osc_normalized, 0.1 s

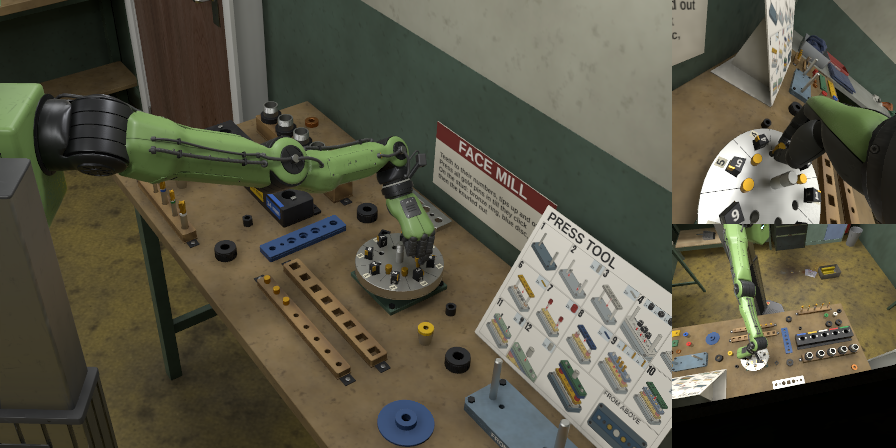R 321 -693 898, -3 -2 -100, -87 -49 4, 2, tips 16 35 124, 16 58 126, 7 45 62, -10 43 56. Base. Camera -1044 -579 2063, 78 3 -62, 4 -100 -1

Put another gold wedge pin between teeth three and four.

[0.000, 0.000, -0.012, 0.000, 0.001, 0.015, 1.00, 0.000, 0.000, 0.000, 0.000, 0.000, 0.000, 0.000, 0.000, 0.000, 0.000, 0.000, 0.000, 0.000, 0.000, 0.000]
